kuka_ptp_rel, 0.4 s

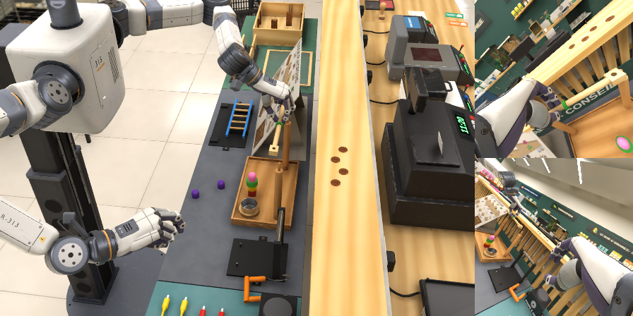R joints 34 114 -73 113 33 45 45, 398 -421 1112, 49 42 -77, 59 49 64, 30, tips 15 24 124, 24 69 125, 7 69 125, -10 41 66, -21 39 60. L joints 84 39 -92 112 37 -75 80, 590 101 1068, 17 -1 -98, -98 2 -17, 8, tips 15 -36 124, 24 -58 125, 6 -59 125, -10 -42 56, -22 -42 51. Torso joints 794. Camera 659 -1074 1887, -13 76 -64, 99 15 -2

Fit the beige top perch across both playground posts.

R: PTP_REL {A1 0.01, A2 -0.11, A3 -0.11, A4 -0.05, A5 0.02, A6 -0.01, A7 -0.13}
R: GRIP(30.6)
L: PTP_REL {A1 -0.21, A2 -3.84, A3 -1.19, A4 -4.18, A5 -0.68, A6 1.00, A7 0.82}
L: GRIP(0.0)
SET_torso({t1 1.0})
